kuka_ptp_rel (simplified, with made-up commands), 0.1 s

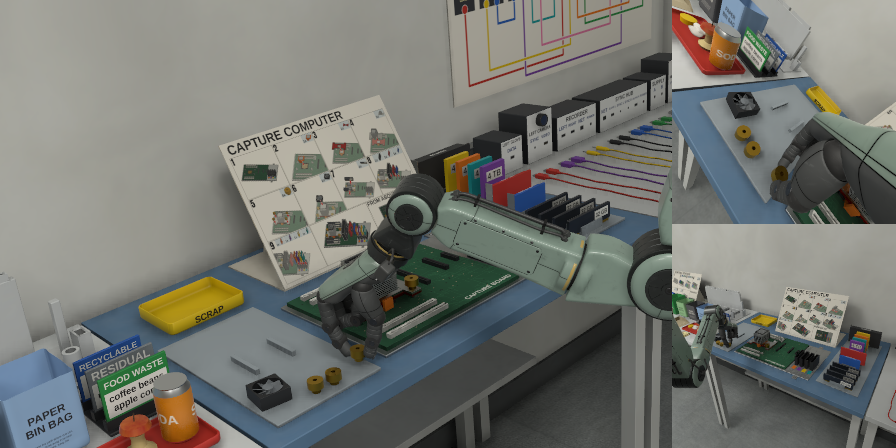R joints -32 9 103 -7 -79 10, 545 287 838, -3 -4 -100, 93 37 -4, 8, tips 19 36 148, 22 74 150, 8 52 78, -14 50 70. Torso joints 658. Base. Camera -389 1007 1493, 74 -56 -36, -63 -76 -11

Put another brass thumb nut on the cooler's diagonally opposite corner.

PTP_REL {A1 2.12, A2 1.72, A3 -1.49, A4 1.39, A5 0.05, A6 -2.38}
GRIP(0.0)
